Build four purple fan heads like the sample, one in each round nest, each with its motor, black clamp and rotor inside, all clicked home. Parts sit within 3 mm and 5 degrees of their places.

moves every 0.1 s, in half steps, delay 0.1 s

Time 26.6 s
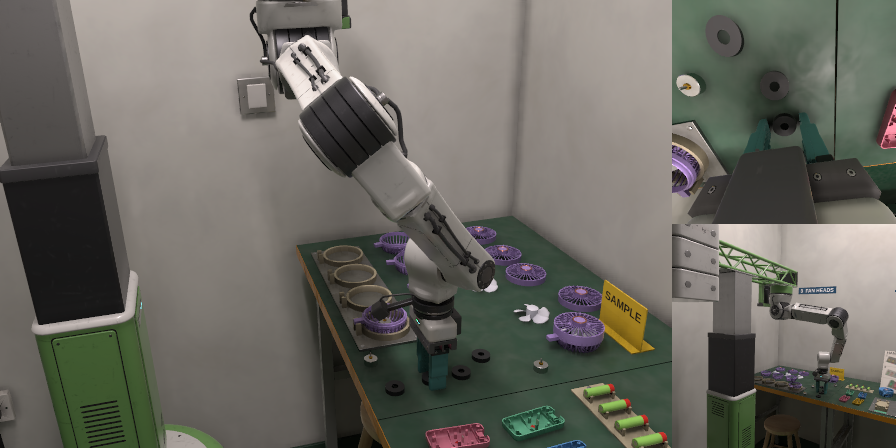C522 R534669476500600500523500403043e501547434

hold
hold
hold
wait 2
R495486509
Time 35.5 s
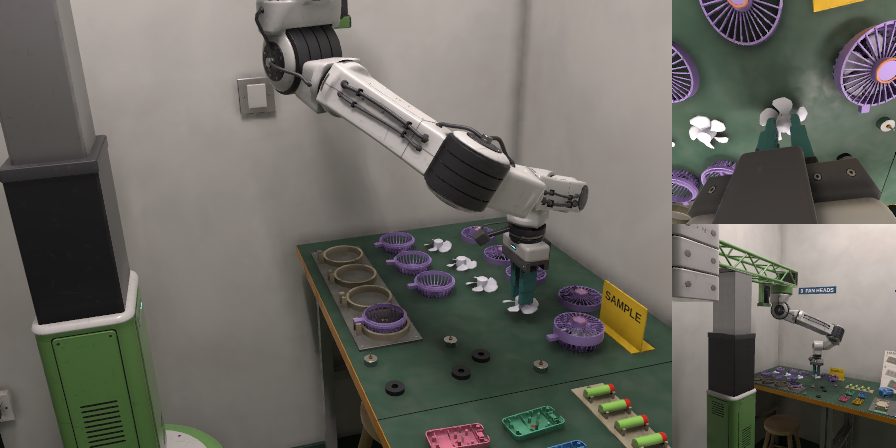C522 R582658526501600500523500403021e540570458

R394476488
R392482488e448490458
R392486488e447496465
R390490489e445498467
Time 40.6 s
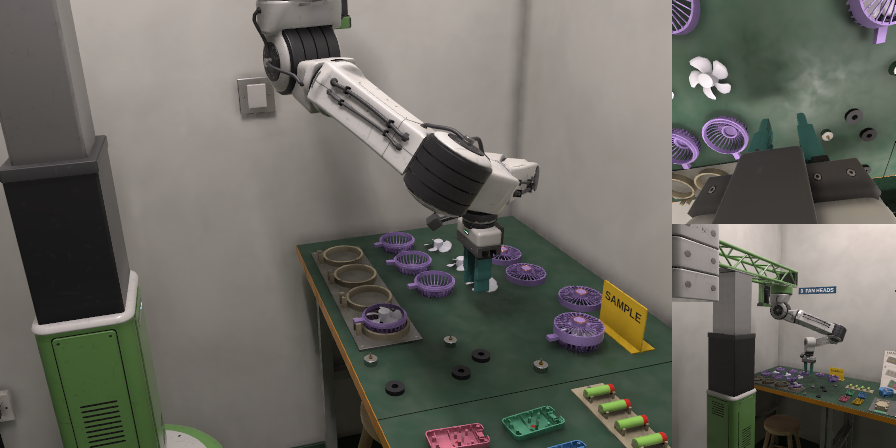C522 R566653528500600500524500403037e536569455

R603512521e549508548
R603512521e548508553
R601512521
R601514521
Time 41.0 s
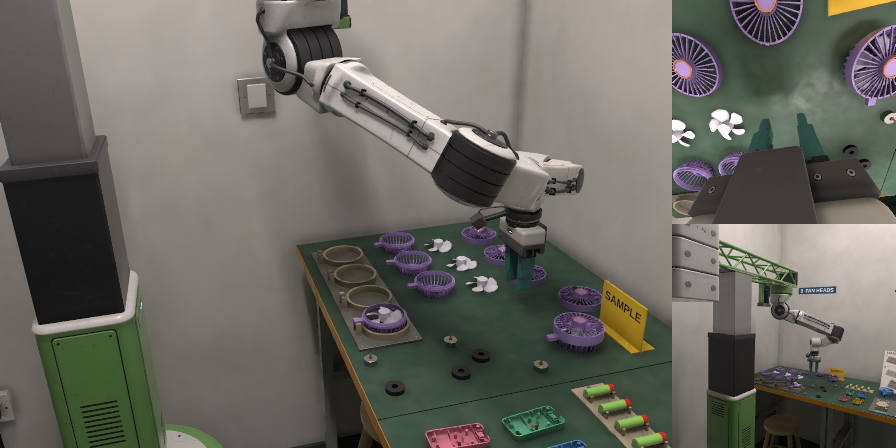C522 R591655533500600500524500403037e550571469

R603516521
R599518519
R586516517
R569516512
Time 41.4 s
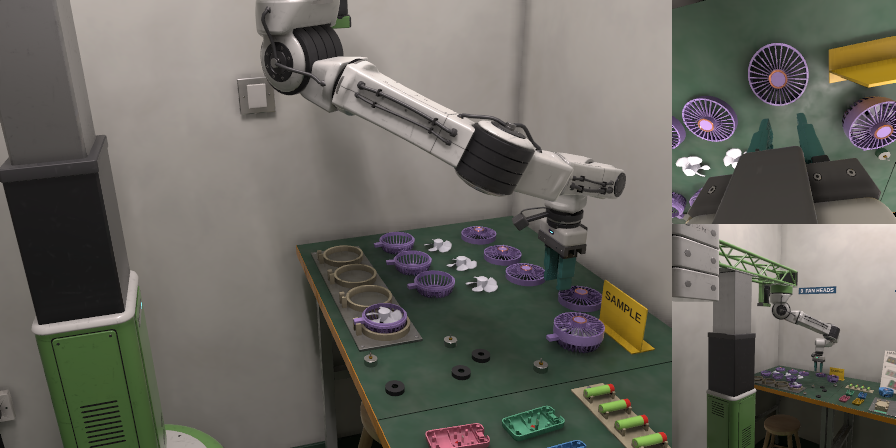C522 R609658537500600500524500403037e557572479

R548512508
R529510505
R515504503
R504502501
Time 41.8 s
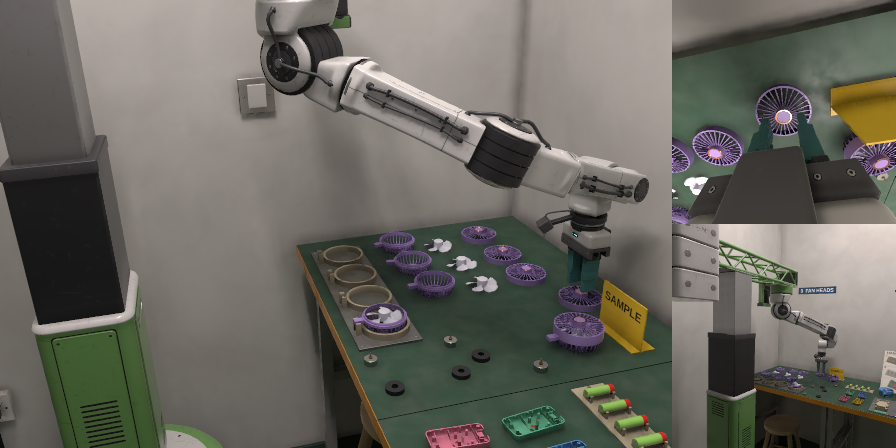C522 R621661539500600500524500403037e562573489

hold
hold
R500508500
R500516500
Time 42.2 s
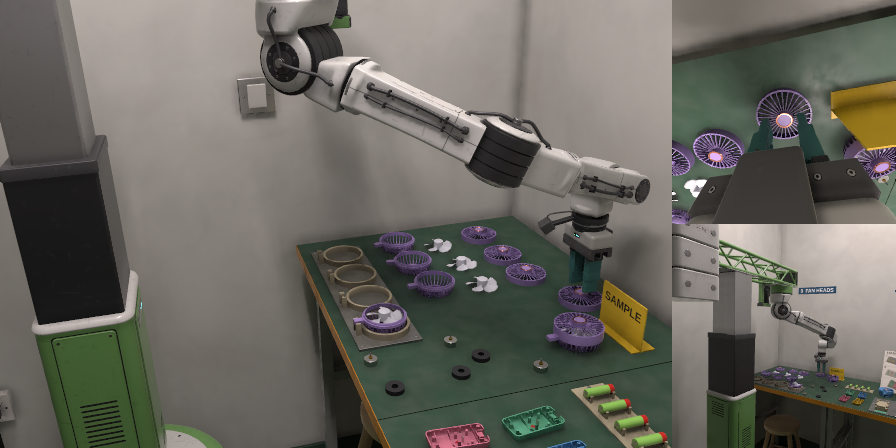C522 R621661539500600500524500403037e562573489

R500518500
R500516498500502500475
R500510500
R500506500
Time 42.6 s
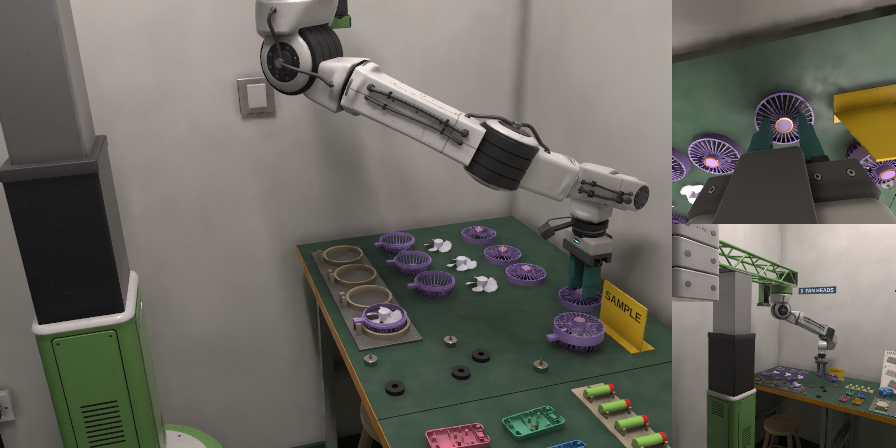C522 R621665539500600500523500403037e562575491

R500500500
hold
hold
hold
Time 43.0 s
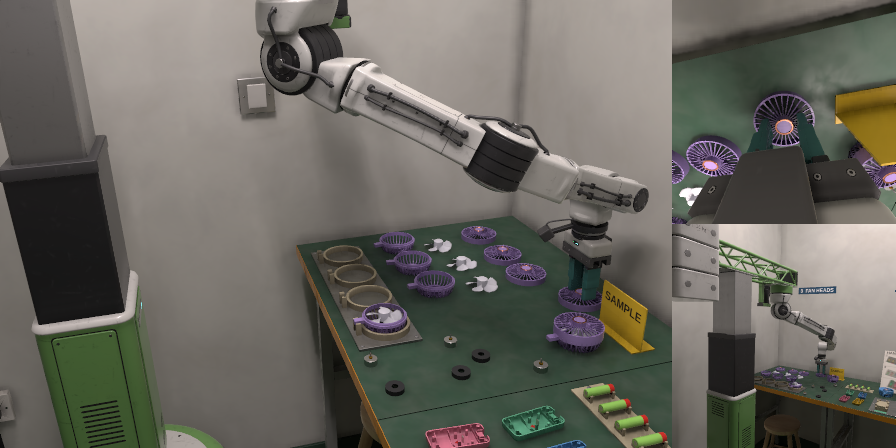C522 R621666539500600500523500403033e562575491

hold
hold
hold
R489484498
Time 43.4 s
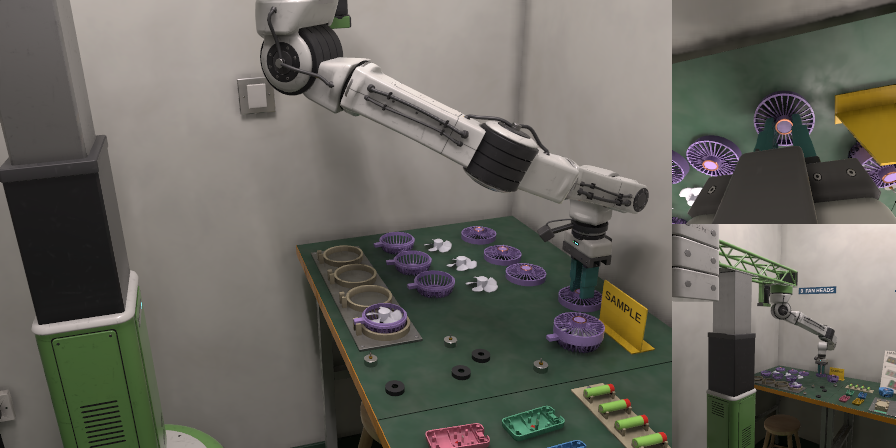C522 R621666539500600500523500403024e562575491

R475470496e488492468
R454462490
R431464486
R409466481
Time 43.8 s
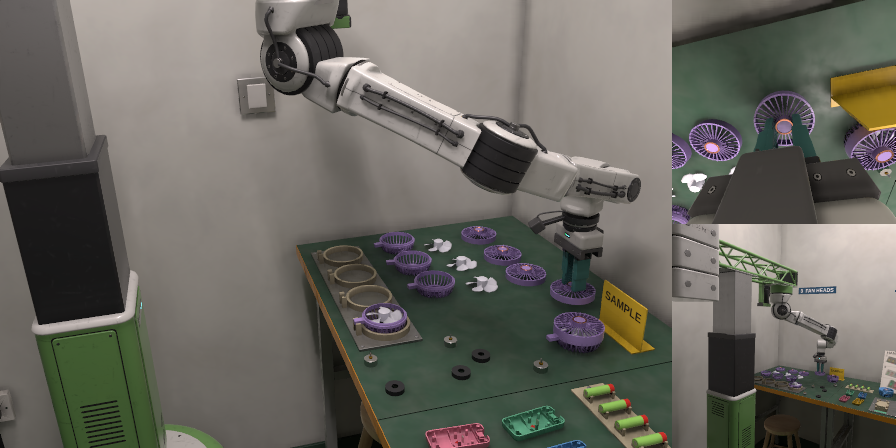C522 R614660538501600500523500403024e560573485

R395472478
R386476477e449492428
R384480478e446496434
R384484478e447496442
